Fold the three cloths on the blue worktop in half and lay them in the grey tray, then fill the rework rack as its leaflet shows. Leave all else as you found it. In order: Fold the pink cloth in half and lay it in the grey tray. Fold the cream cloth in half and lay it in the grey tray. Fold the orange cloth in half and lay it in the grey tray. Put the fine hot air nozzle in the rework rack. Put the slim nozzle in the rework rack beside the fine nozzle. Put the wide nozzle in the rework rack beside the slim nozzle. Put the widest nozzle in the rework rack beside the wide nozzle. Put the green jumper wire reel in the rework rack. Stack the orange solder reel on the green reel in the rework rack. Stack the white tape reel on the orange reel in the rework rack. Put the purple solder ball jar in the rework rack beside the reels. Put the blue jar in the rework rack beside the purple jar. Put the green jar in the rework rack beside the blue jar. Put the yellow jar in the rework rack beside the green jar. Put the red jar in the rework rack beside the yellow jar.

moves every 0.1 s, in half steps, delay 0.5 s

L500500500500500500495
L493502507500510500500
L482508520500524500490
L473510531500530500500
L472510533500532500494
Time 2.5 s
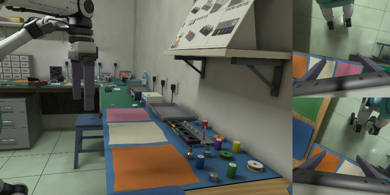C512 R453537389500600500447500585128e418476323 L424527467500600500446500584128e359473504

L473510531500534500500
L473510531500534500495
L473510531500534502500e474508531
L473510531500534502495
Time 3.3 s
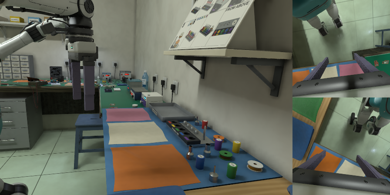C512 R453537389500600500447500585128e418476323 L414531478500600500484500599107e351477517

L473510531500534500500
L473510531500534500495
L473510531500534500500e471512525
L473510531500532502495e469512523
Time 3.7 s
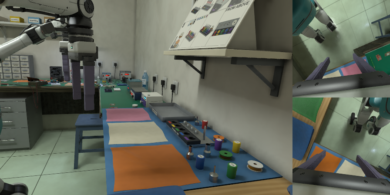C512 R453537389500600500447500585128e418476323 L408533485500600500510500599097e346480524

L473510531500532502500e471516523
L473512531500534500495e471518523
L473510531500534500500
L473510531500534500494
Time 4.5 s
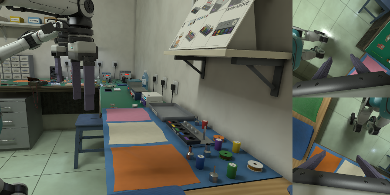C512 R453537389500600500447500585128e418476323 L396538499500600499558500581076e333487536

L473510531500534500500
L473512531500534500500
L479508524500524500500
hold
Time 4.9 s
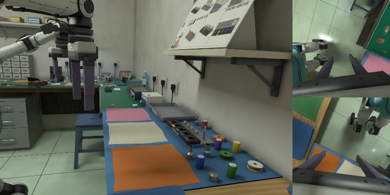C512 R453537389500600500447500585128e418476323 L390540506500600500577500564065e326492540

hold
hold
hold
hold
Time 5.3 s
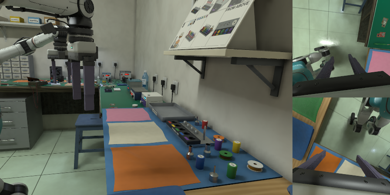C512 R453537389500600500447500585128e418476323 L385542512500600500590500544060e319496543

R500500498500502500500
R502500496500506500500
R503500494502510500500
R503500492504514498500
R505498490504520498500
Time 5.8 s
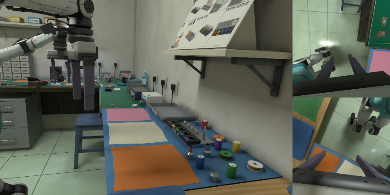C512 R453537389500600500447500585128e418476323 L385542512500600500590500544060e319496543

R505498487504526498500
R506500485506530499500
R506502485508534499500
R508502483508538501500
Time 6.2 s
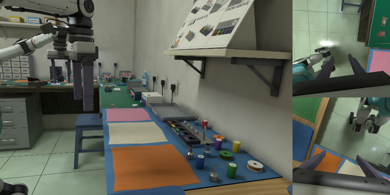C512 R454537388501600501453499588128e417477321 L385542512500600500590500544060e319496543

R508502483510542501500
R506504485512546503500
R506506485512550505500
R505508487513552505500
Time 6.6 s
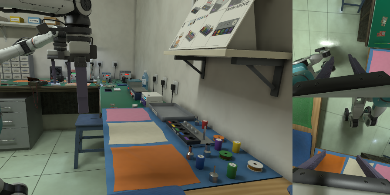C512 R455537385502600506474495596128e415480317 L385542512500600500590500544060e319496543

R505510490515554506500
R504512496515556510500e492536479 L500500500
R504514500515556512500e494536483 Le498494498
R501514506517556514500
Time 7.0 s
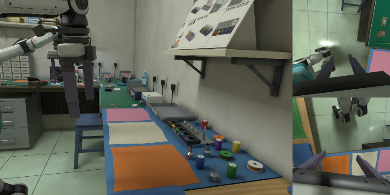C512 R457538381503599514509486599128e413487311 L385542512500600500590500544060e319496543

R501514512518556516500
R500516520518558518500
R499514528520556520500e512554497
R498512536520554522500e520562502
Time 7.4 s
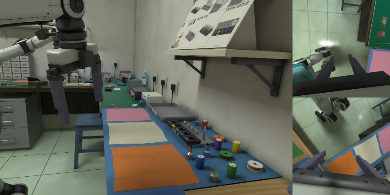C512 R458541380505597524549477584128e412496305 L385542512500600500590500544060e319496543

R495512544519554526500e525558509
R492510553519552528500e526558517
R489504567521546532500e535558526 Le500500500
R483500583520538534500e546556539
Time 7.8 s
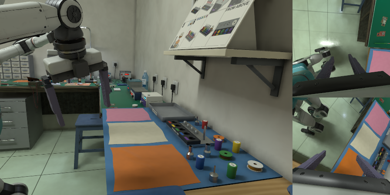C512 R458544384505593536583476551128e413508303 L385542512500600500590500544060e319495543

R476494596518528534500e555550554
R465490605517512532500e557540565
R456484610515498528500e557526570
R448480611512486523500e559516585
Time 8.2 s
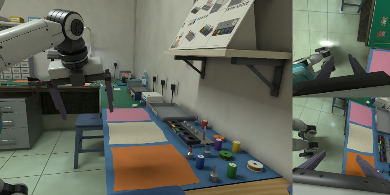C512 R456546396502588548599491513128e419521307 L385542512500600500590500544060e319495543

R438478610506476517500e558500593 L500500500500502500500
R430478605503470512500e554484598
R425478597499470508500e546472599 L500502500500500500500
R422480586494470503500e537460601 L500500500
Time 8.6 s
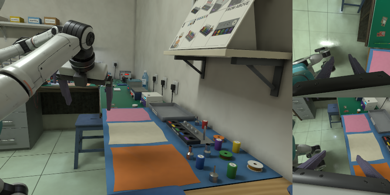C512 R449544419487580559599515502128e432530321 L385542512500600500590500544060e319495543

R423482578490470497500e528446594
R424488568488472495500e518436592 Le498498500
R430494557485476490500e507430585
R437500547483480486500e499432582
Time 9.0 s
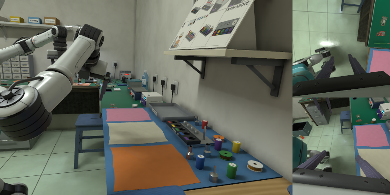C512 R434539442466577554594525522128e444527343 L385542512500600500590500543060e319495543

R446504538482484484500e490428575
R454508531482488482500e483428569
R463512526482490480500e475430562
R472510521484492480500e470430555
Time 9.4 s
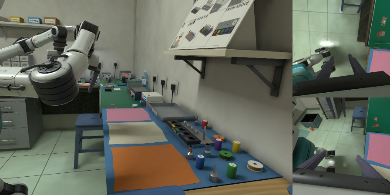C512 R418537457460583538589525539128e449513364 L385542512500600500590500543060e319495543

R482512516484496478500e467436547
R489512511484498478500e465442543
R495510510486500478500e464446536
R499508508488500481500e465452530
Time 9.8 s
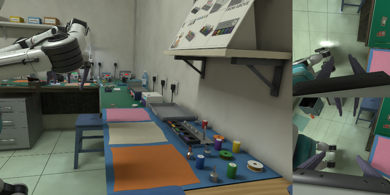C512 R407538464468593521587520545128e445497380 L385542512500600500590500543060e319495543

R503506506490500483500e467460525
R504506502492502485500e470466519
R506504503494502485500
R506502503495502487500e479478512
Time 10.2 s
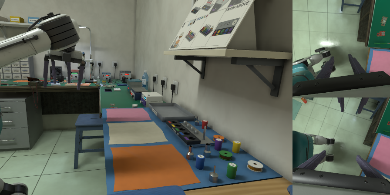C512 R404541467484598508589511545128e437484390 L385542512500600500590500543060e319495543

R504502502497500492500
R504500500498500496500
R502500500
hold
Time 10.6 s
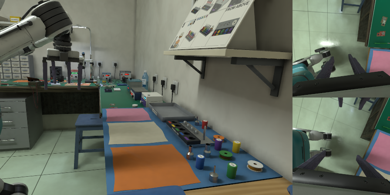C512 R405542468496600502590503544128e431477396 L385542512500600500590500543060e319495543

hold
B503500499
B511500495
B523500490
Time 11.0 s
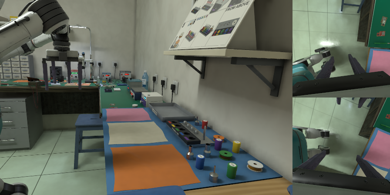C512 R406542469500600500590500543128e429475397 L385542512500600500590500543060e319495543

B535500485
B546499481
B554499478
B559499476
B562498474
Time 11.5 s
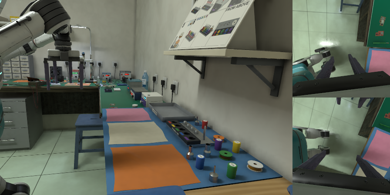C512 R410542470500600500591500542128e432475398 L390542514500600500591500542060e325495545

B564498473
R502500498 B563498473
B559499475
B553499478
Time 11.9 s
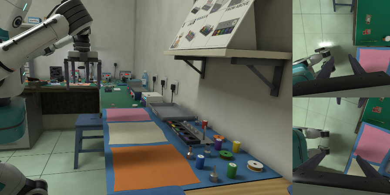C512 R434542476500600500593500536128e451475403 L416542521500600500593500536060e353495557

B545499481
R498500500 B535499485
B524500490
B512500495
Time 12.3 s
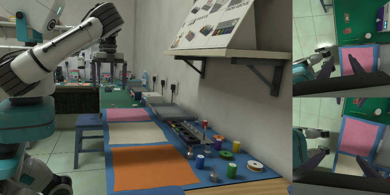C512 R463543481499600500596500528128e474475406 L449542528500600500596500528060e389495568

hold
hold
hold
hold
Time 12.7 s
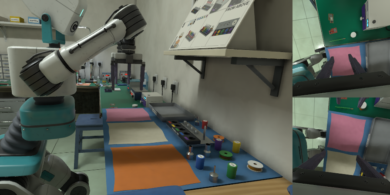C512 R480543483499600500597501524128e487475408 L468542530500600500597500524060e410495573

hold
hold
R500538502500500500481 L502538502500500500497
R500574502500502500461 L504576502500502500495
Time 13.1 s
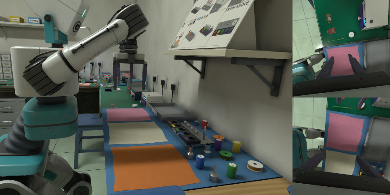C512 R480542483500600500597500523128e488475408 L469542530500600500597500524060e411495574

R502586502 L504586504
R500576502500502500460 L504576504
R500568502500502500465 L502568502e497522506
R500562502500500500464 L502564502500502500495
R500556500 L502556502
